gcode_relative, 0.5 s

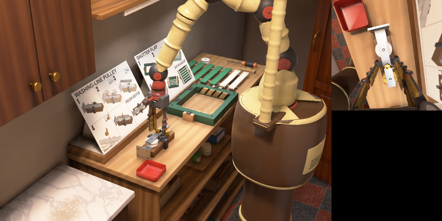R 438 314 97, 0 0 -100, 100 4 0, 52. Base. Camera -740 1576 1148, 58 -65 -49, -74 -67 1

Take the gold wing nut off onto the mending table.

G91 G1 X0.2 Y0.5 Z0.3 A-0.3 B0.2 C-40.1 S12.4
